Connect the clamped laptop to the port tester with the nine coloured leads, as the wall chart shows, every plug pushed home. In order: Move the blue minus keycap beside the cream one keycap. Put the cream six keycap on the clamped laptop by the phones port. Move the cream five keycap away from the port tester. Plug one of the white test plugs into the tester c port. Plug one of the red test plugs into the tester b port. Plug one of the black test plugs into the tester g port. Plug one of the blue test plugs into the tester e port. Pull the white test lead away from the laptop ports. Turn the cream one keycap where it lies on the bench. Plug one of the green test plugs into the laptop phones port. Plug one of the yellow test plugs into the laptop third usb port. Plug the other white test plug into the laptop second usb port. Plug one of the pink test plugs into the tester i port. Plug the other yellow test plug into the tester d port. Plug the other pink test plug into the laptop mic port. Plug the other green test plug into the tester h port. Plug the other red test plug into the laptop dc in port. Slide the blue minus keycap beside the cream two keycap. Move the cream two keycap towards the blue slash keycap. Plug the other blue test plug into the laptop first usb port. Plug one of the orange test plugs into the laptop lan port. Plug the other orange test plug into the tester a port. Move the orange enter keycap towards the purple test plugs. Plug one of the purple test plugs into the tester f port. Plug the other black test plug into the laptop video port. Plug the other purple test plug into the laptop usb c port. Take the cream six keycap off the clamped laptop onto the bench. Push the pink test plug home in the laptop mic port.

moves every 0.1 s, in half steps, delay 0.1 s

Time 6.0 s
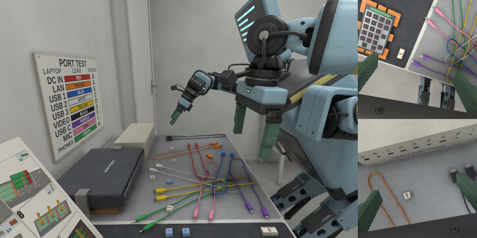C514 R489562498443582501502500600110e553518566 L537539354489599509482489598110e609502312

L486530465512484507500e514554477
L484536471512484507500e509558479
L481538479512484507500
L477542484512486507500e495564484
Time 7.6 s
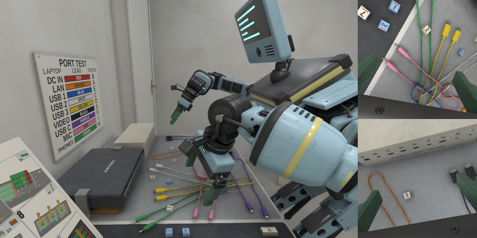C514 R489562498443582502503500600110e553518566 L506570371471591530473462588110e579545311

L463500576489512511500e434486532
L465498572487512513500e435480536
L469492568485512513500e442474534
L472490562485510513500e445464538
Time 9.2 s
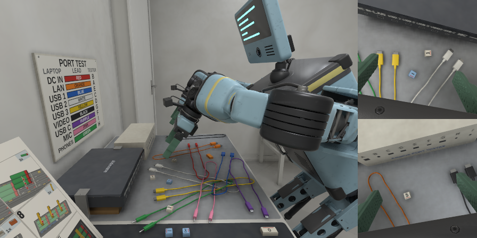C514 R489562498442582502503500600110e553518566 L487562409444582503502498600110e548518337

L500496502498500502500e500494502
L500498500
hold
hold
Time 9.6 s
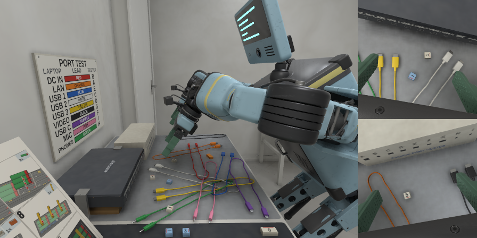C514 R489562498443582502502500600110e553518566 L486562409443582501502500600110e548517338

R506496498500496494500 L502512500500506494500
R512490499499492488500 L506526500499512488460
R518484497499490482500 L508538499497518484460
R526480498502486476500 L510548501497524480460
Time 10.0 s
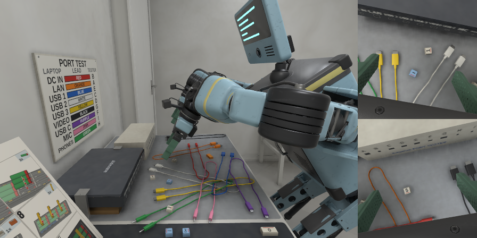C514 R491560498450586499498500600110e554517567 L488567409449586505510500599093e548520337

R528476498502484474500 L512552499498526476460
R528476498502484474500 L512552497496524478460
R528478498504484474500 L510540499495520484463e496510504
R528478500504484474500 L506524498497512488500e496502506
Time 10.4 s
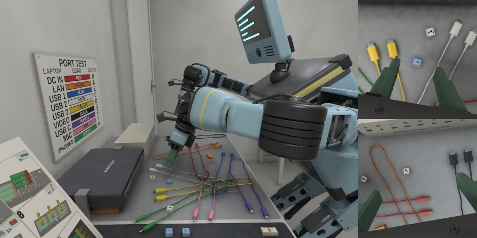C514 R497555497468595495485500599110e553514565 L490577409465593510528500596036e547524337

R530476500504484474500 L502510498498506494500
R530478500506484474500 L502504500
R526480502508486476500
R522480502507488478500
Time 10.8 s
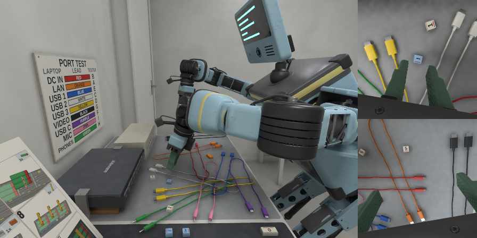C514 R504550497487599496473500596110e552512562 L490579409468594510531500595028e547524337

R518484501505490484500
R512490501503492488500
R506494500
hold
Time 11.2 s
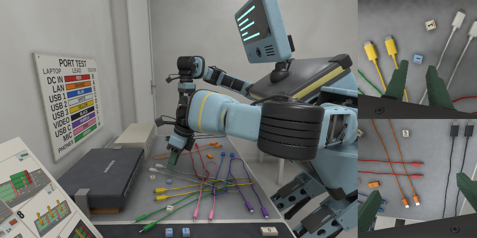C514 R507547497497600498468501595110e551510560 L490579409468594510531500595028e547524337

R500500500
hold
L500502500
L496514502
L494528504
L492540505
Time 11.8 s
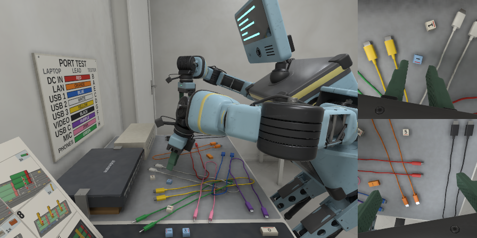C514 R507547497497600498468501595110e551510560 L490581409468594510531500595028e546526337

L490546505
L488550503
L488548503e491518509
Re502492498 L492536503
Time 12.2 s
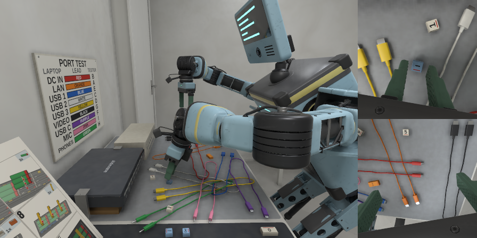C514 R507547497497600498468501595110e551510560 L488591410468594510531500595028e544531339

L496520502
L498508500
L498502500
hold
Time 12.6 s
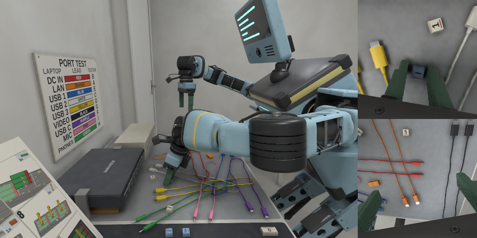C514 R507547497497600498468501595110e551509560 L487595410468594510531500595028e544532340

L498502500500500500485
hold
hold
hold
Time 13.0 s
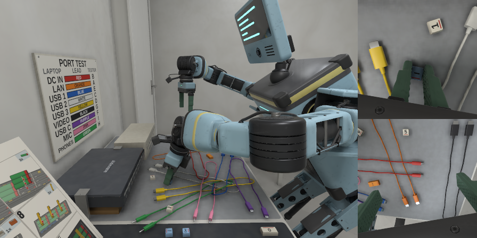C514 R507547497497600498468501595110e551509560 L486595411468594511531500595017e544532340

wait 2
L498488500
L494476500
L478468500
L462476499
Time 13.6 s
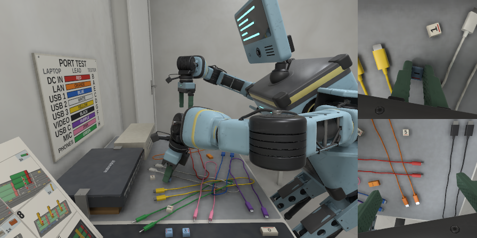C514 R507547497497600498468501595110e551509560 L484590411468594511531500595017e543530341

L460506499
L468534500
L482532499
L496514500500500502510
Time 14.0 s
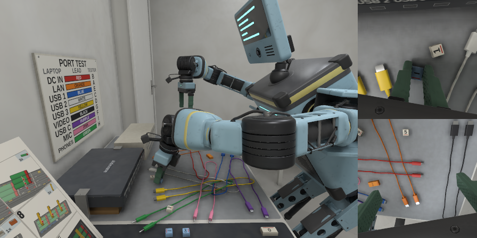C514 R507547497497600498468501595110e551509560 L477594410468594510531500595017e541533344

L502504500500500502507
hold
hold
L500500500
L500486500e500484502
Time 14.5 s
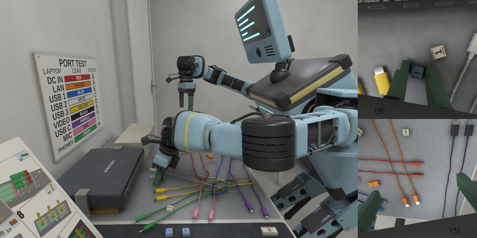C514 R507547497497600498468501595110e551509560 L478595410467594510531500595024e541533344

L500468500
L500460502
L500466500
L498478500
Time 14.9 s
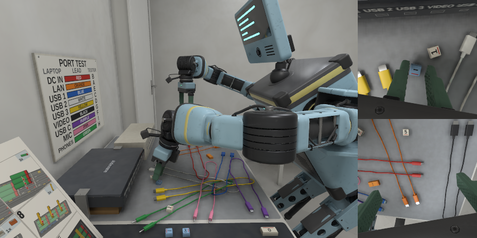C514 R507547497497600498468501595110e551509560 L478588411467594510531500595024e541529344

hold
hold
hold
L500484500
L502468504
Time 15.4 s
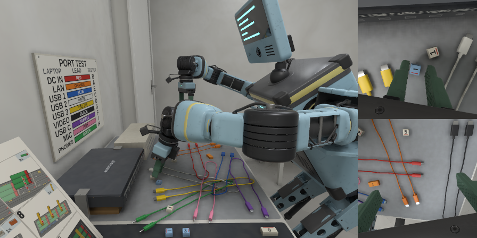C514 R507547497497600498468501595110e551509560 L477586410467594510531500595024e541528344

L509462519500504500500
L517466541500508500503
L525478568500512500500e484482535
L534494589500516500500e479486547
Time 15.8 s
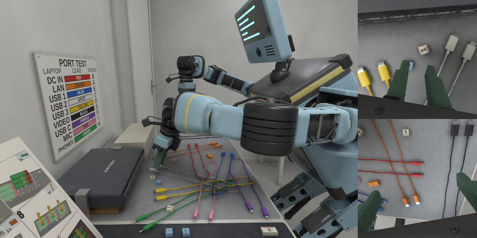C514 R507547497497600498468501595110e551509560 L480578417468594512535500594027e540524348

L539500597500520500500e474494554
L539502597500520498500e476498554
L534500591500518500500e478496557
L533504578500514500500e482498551
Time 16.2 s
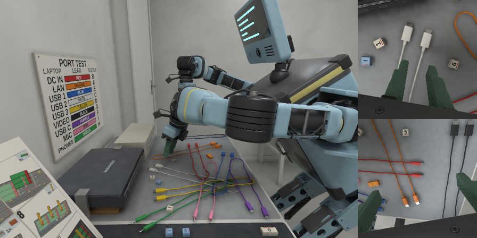C514 R507547497497600498468501595110e551509560 L488578438470594516548500588027e534523360

L526502562500510500500
L517500543500506500500
L508500523
hold
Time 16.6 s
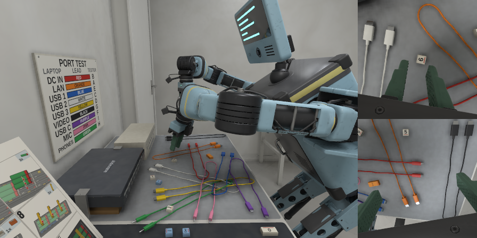C514 R507547497497600498468501595110e551509560 L493579450471594518554501584027e532523367

hold
hold
L498514502
L496528504
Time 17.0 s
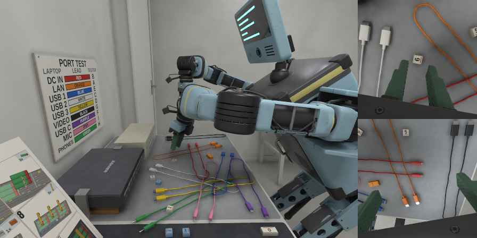C514 R507547497497600498468501595110e551509560 L493580451471594518554500584027e532524368

L494542506502498500500
L491548507
L489552507e495520512
L489548507e495520514
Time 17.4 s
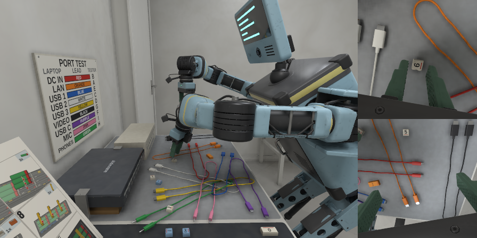C514 R507547497497600498468501595110e551509560 L491590452471594518553500585027e531529370

L492534505
L496522504
hold
L500504500
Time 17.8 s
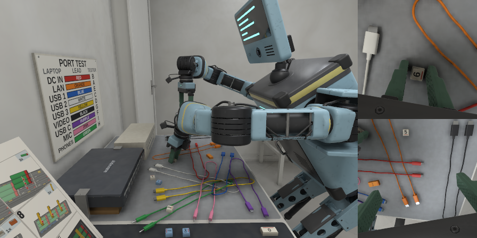C514 R507547497497600498468501595110e551509560 L490595453471594519553500585027e530532371

hold
L500504500500500500485
hold
hold
hold
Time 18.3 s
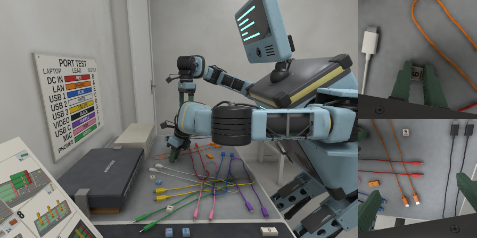C514 R507547497497600498468501595110e551509560 L490595453471594519553499585018e530532371

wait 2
L498486498
L498464498498498500500
L500438500500494500500
L500422500500490500500e504456504
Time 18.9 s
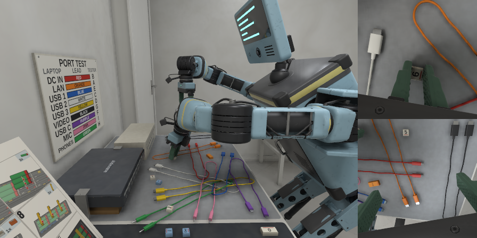C514 R507547497497600498468501595110e551509560 L490587453470594518551500586018e531528371

Re500500500 L494416498500482500500e505448508
L484422495500474498500
L459446487500470498500
L435472482500470500500
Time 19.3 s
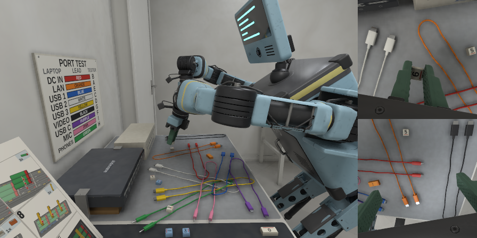C514 R507547497497600498468501595110e551509560 L486571451469594513535499594018e532519373

L421490481500472502500
L417498478500472502500e493502538
L417502478498472502500e495504544
L417500478500474502500e492508552
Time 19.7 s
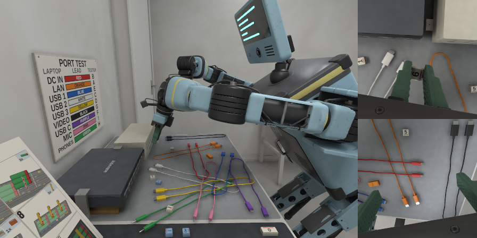C514 R507547497497600498468501595110e551510560 L468570447467594505514500599018e530520381

L417502480500480502500e494514556
L421508481500488502500e496518560
L443522486500494502500
L464536492
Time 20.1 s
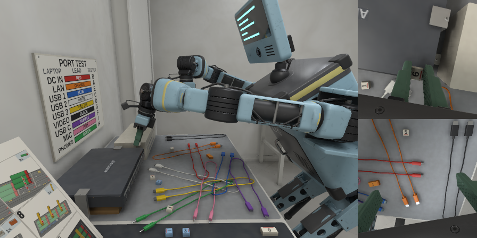C514 R507547497497600498468501595110e551509560 L452573443466594501503499600018e530524393

L482530497
L494516500500500500510
L500506500500500500507
L500500500
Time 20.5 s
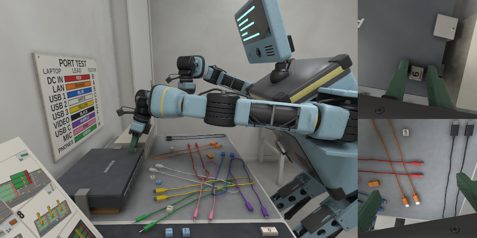C514 R507547497497600498468501595110e551509560 L450577442466594501502499600026e530527395

L500486500
L500468500
L500460500
L500464500
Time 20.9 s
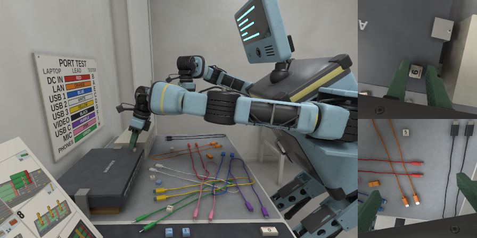C514 R507547497497600498468501595110e551509560 L450571442466594501502500600025e530525396

L500478500
hold
hold
R492518493500504504500 L516486499500504496500
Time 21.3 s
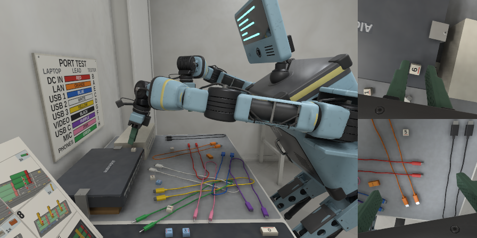C514 R507547497497600498468501595110e551509560 L450568442466594501503499600025e530523396

R483536489497508510460 L534470500498508494500
R473556482495510514460 L550452499499512490500
R464570475495514520460 L566440499499514486500e509458461
R462576473495516522460 L574436497499514486500
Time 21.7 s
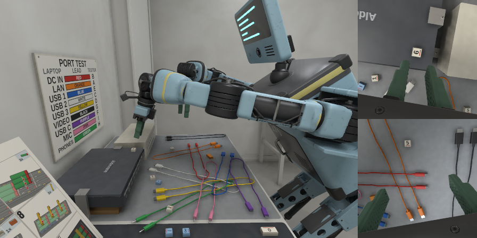C514 R501559494486599496476500597075e549515560 L460559442473596503511500599025e531517389

R462574473495514522460 L578440497497516486500
R465570478495514520467 L586454498497516484500
R469562480497512518500e489522491 L592470498497516484500e511476459
R475548484497510514500e491514489 L598484497497516484500e511480457
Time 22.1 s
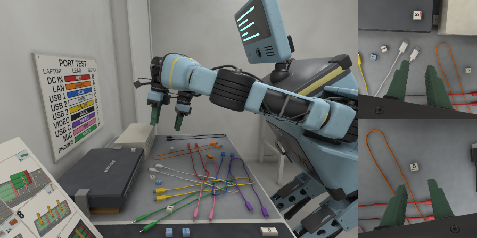C514 R493574489471596496486500599027e546521558 L479548442483599504523500597025e533510379

R483534489497506510500 L600494497497516484500
R492518493500504506500 L594502496497514486500
L582502498497512488500
L564500498497510490500
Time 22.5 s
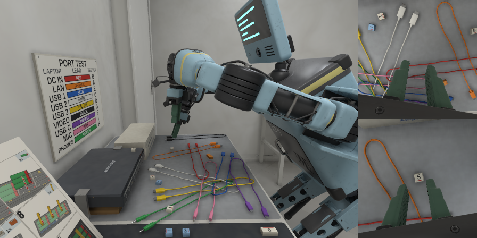C514 R491579487466594496489500599027e545523557 L499547441493600503534500594025e535509371

L546500499497508492500
R498500502 L524502500
hold
R500500500 L502500500500500498500
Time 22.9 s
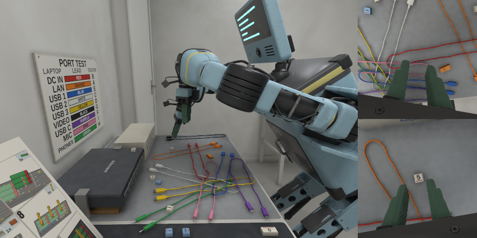C514 R491579487466594496489500599027e545523557 L505548441496600501537500593025e535509370

hold
R500502500
R498514500
R496528498
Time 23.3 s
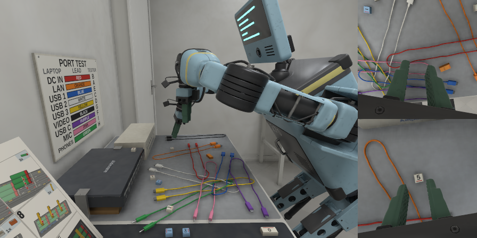C514 R491580487466594496489500599027e545524557 L506547441497600501537500593025e535509370

R494540498
R492546497
R490552497
R486548497500498502500
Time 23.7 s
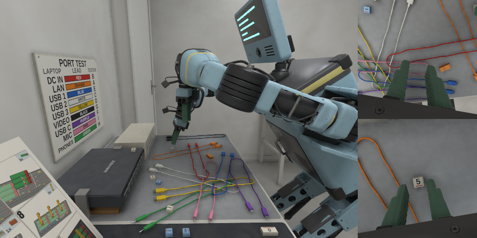C514 R489590486466594496489500599027e543529556 L506547441497600501537500593025e535509370

R490536499
R494520500
R498508500
hold
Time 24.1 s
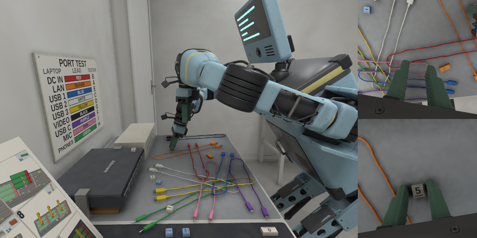C514 R487595486466594496488500599027e543532555 L506547441497600501537500593025e535509370

R500500500500500500485
hold
hold
hold
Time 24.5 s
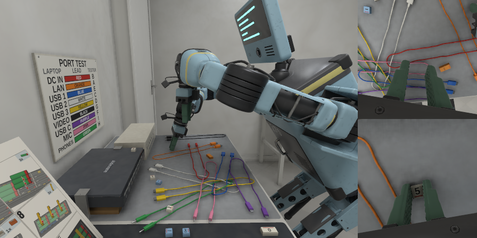C514 R487595486466594496488500599018e543532555 L506547441497600501537500593025e535509370

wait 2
R500486500
R494474500
R476470502
R460476503
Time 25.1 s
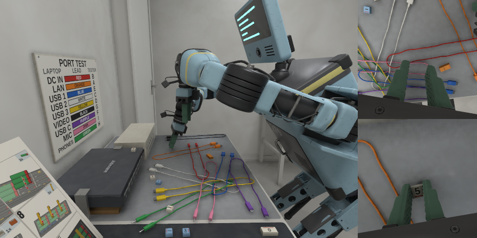C514 R485591486466594496488500599018e542530554 L506547441497600501537500593025e535509370

R460506501
R468534500
R482532501
R494514502500500502510
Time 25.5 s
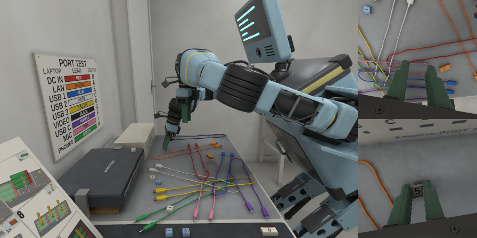C514 R478595487466594496489500599018e541533551 L506548441497600501537500593025e535509370

R500504500500500500507
L500500500
R500500500
R500498500
